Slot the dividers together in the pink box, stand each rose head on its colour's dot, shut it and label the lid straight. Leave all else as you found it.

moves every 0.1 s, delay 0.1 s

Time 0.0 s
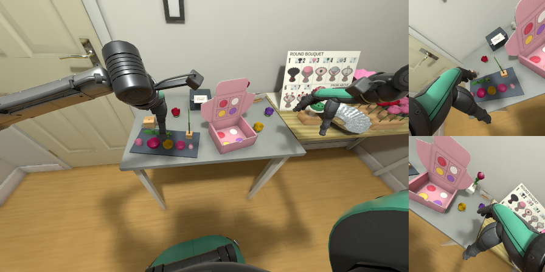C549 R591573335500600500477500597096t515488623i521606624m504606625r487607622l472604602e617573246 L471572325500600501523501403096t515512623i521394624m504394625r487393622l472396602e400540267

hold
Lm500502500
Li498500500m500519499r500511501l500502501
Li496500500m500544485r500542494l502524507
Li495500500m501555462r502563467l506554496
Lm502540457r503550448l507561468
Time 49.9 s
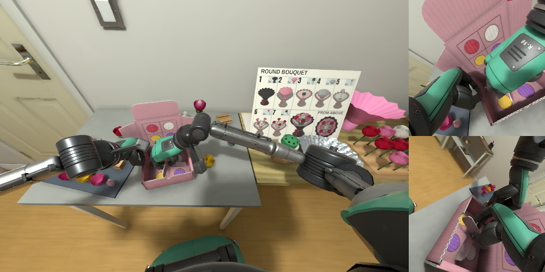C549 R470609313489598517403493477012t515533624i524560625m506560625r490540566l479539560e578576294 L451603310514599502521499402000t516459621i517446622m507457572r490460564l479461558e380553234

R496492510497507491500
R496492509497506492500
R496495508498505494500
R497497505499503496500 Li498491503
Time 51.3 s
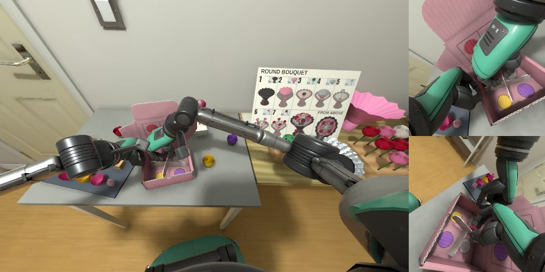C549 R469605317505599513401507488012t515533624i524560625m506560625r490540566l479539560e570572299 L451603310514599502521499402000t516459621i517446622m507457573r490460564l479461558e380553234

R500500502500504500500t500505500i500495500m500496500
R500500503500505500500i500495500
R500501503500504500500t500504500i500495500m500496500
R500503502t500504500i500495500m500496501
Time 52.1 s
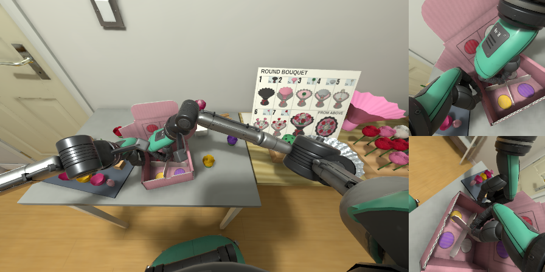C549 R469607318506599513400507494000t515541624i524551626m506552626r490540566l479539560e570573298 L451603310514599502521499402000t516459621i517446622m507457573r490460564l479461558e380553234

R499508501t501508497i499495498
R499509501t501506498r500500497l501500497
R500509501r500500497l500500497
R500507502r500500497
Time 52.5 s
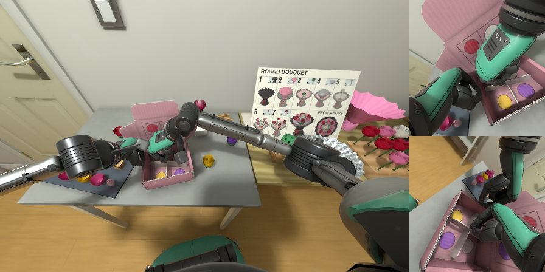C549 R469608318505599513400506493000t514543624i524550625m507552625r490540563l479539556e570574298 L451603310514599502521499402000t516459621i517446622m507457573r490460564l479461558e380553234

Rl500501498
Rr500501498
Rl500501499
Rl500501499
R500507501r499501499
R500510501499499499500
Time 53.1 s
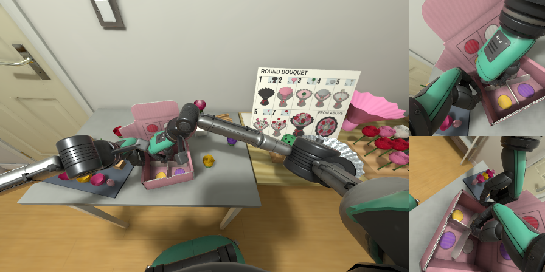C549 R469609318505599513400506493000t514543624i524550625m507552625r491541559l479540554e571574298 L451603310514599502521499402000t516459621i517446622m507457573r490460564l479461558e380553234

R500511500
R500510500
R500509501500499500500r500501500
hold
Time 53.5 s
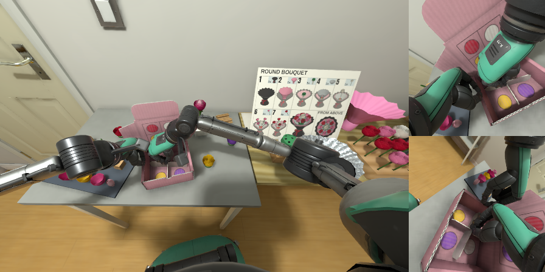C549 R469610317506599513401507492000t514544623i524549625m507552625r490541559l478541553e570575297 L451603310514599502521499402000t516459621i517446622m507457573r490460564l479461558e380553234

hold
R500502502 L499505497
R501496502t501501499i499501500m500499499r500499501l501499501 L499495497t498515503i498486503m499500501r500500501l500500501
R501492500499500501500t501494501i501507501m500505500r500500502l500500503 L498483499t499521503i498479503
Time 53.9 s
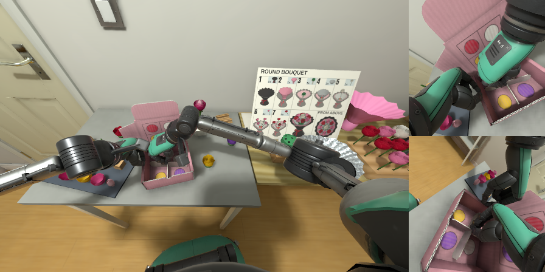C549 R469610317505599513401506491000t514544623i524549625m507552625r490542559l478541553e571575297 L451603310514599501521498402000t516462622i516445623m507457573r490460564l479461558e380553234

R502490496500500504500t500490501i501511501m500508500r500497504l500499505 L498470500499499500500t500522501i499477501m500500501r500500501
R503493489500499507500t500491501i502511501r500499506 L496460493498495503500i500484500r500500501
R505499486500499510500i499506500l501499503 L492455487497490505500
R504502488500499509500i499502500 L483455489496487506500e499480507
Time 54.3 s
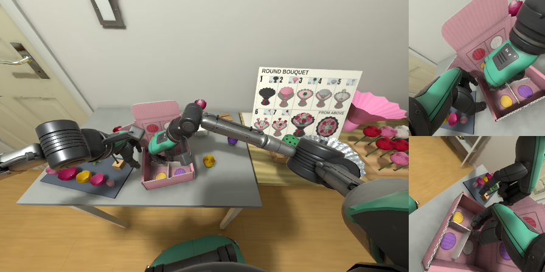C549 R470607315501599513400502491008t515536624i525558626m507559625r490540563l478540558e574575296 L450592308513599499524496403033t515486625i515420626m506457574r490460566l478461559e380549234

R503502493500500506500 L474458497496485506500
R501501497500500503500l500500501 L466467511498484504500
L462477525501485503500
L462488535504485502500
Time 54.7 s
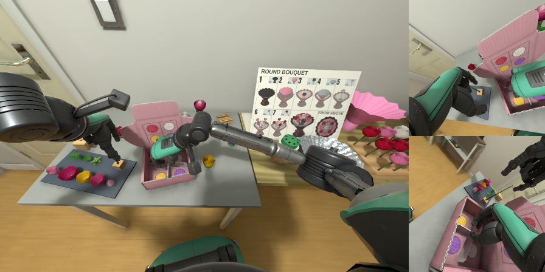C549 R471608312491599513401492490011t515534624i524560626m507560625r490540566l479539559e580577292 L439575308507600498546495411038t515490625i515417626m506457574r490460566l478461559e379542236

L464496540505486502500
L468504542506486502500
L470510543506486503500e507504516
L474519543505486504500e510506521
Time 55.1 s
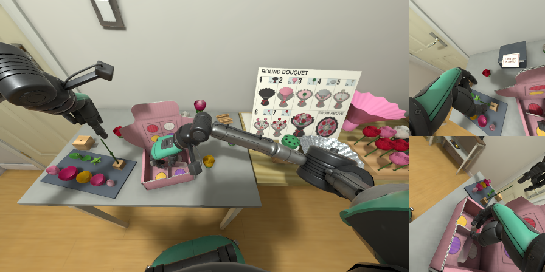C549 R471608312491599513401492490011t515534624i524560626m507560625r490540566l479539560e580577292 L426573322504600505560501420038t515490625i515417626m506457574r490460566l478461559e380543239

L477525543504485504500e514509525
L481531541503485504500
L483534539504486504500
L485539536504486504500
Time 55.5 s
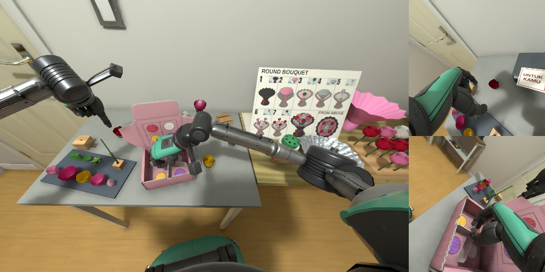C549 R471608312491599513401492490011t515534624i524560626m507560625r490540566l479539560e580577292 L415581339499600510575507434038t515490625i515417626m506457574r490460566l478461559e386546248

L485539534505487504500
L488538528505488503500
L491534522505490503500
L495527513504492502500e513509511
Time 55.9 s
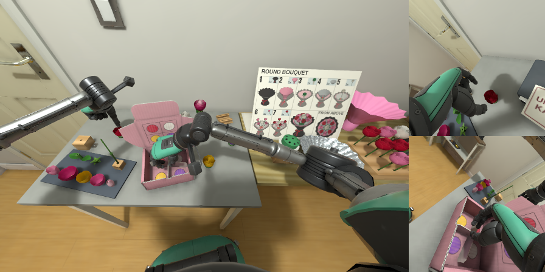C549 R471608312491599513401492490011t515534624i524560626m507560625r490540566l479539560e580577292 L409596353492599513585514450038t515490625i515417626m506457574r490460566l478461559e394552258

L498519506504495501500
L499510502
hold
hold
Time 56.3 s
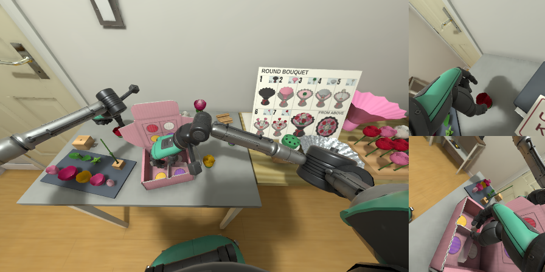C549 R471608311491599513401492490011t515534624i524560626m507560625r490540566l479539560e580577292 L407605357489598517589517457038t515490625i515417626m506457574r490460566l478461559e397555260

hold
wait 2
R500499498
hold
R501500499
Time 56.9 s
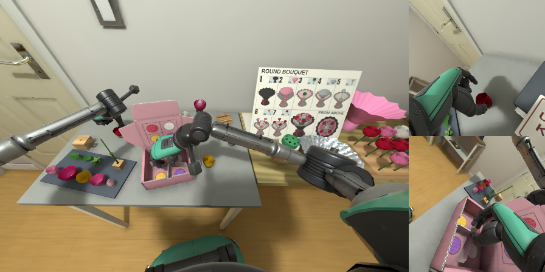C549 R471607311491599513401492490011t515534624i524560626m507560625r490540566l479539560e580577292 L407605357489598517589517457038t515490625i515417626m506457574r490460566l478461559e398555260

hold
hold
R501503499500497500500 L498505497t500501500i500499500
R502507498500495500500 L496511495
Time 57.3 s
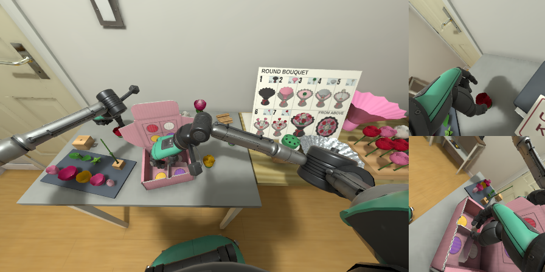C549 R471608311491599513401492490011t515534624i524560626m507560625r490540566l479539560e580577292 L407605357489598517589517457038t515490625i515417626m506457574r490460566l478461559e397555260

R503510498500495500500 L496515495
R502511499500496500500 L498515497
R501511499 L500514499
R501509500 L500511500
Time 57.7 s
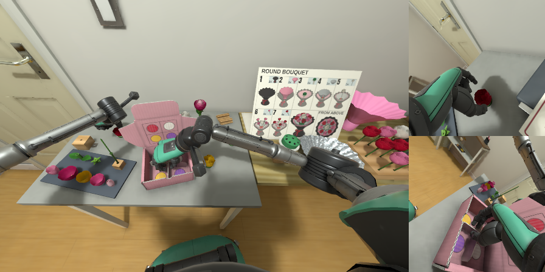C549 R472612311490599513402492483011t515534624i524560626m507560625r490540566l479539560e581577291 L406611355489598517589517457039t515490625i515416626m506457574r490460566l478461559e397557259

R500505500 L500506500
R500502500
hold
hold
Rt500505500i500494500m500495500
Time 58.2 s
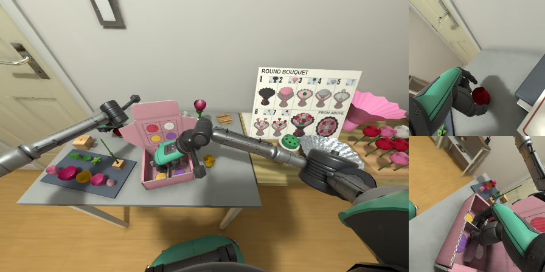C549 R472614311490599513402492483011t515534624i524560626m507560625r490540566l479539560e581578291 L406613355489598517589517457039t515490625i515416626m506457574r490460566l478461559e398558259

hold
Rt500505500i500494500m500495500
Rt500505500i500494500m500494500
Rt500505500
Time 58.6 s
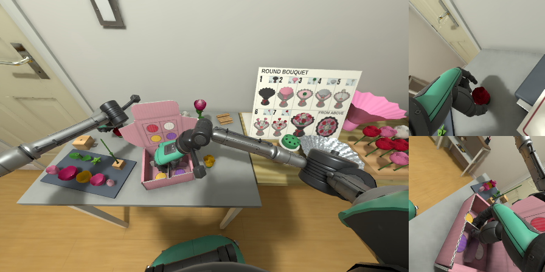C549 R472614311490599513402492483000t515539625i524554626m507554626r490540566l479539560e581578291 L406613355489598517589517457039t515490625i515416626m506457574r490460566l478461559e397558259

Rt500503499i499497499m499499499
R501500500500497500500t501507497i498496498m499498498r500500499l500500498
R502500500500493500500t501512495i498495497m499496497r500500497l501500497
R503500500500490500500t502513495i500498498m500495497
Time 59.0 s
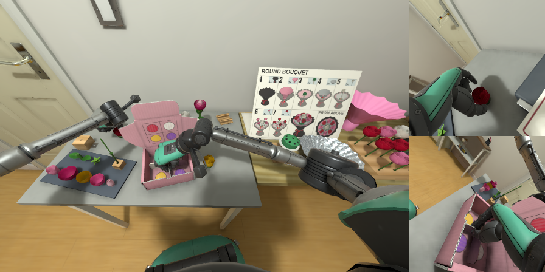C549 R472614310490599512402492480000t514538625i523550625m506554626r490540565l478539559e581578291 L406613355489598517589517457039t515490625i515416626m506457574r490460566l478461559e397558259

R503500499500487500500i500499499r500500497l501501497
R503499499500488500500t503512496i500499499r500500497
R502499500500490500500i500499499l500500498
R501499500500494500500i500499499r500500497l500500498
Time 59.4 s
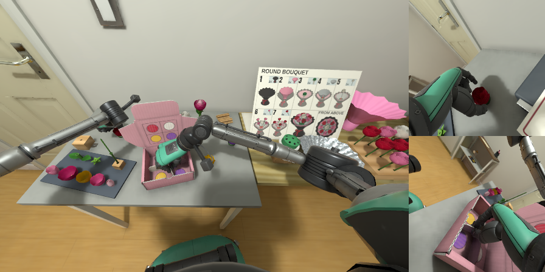C549 R473614310488599511407493465000t514539624i523550625m507553625r490540561l479540555e580577292 L406613355489598517589517457039t515490625i515416626m506457574r490460566l478461559e397558259

hold
Rt502512496i500499499r500501497l500501498
hold
hold
R500500499500504500500i499500499r500501499l500501498
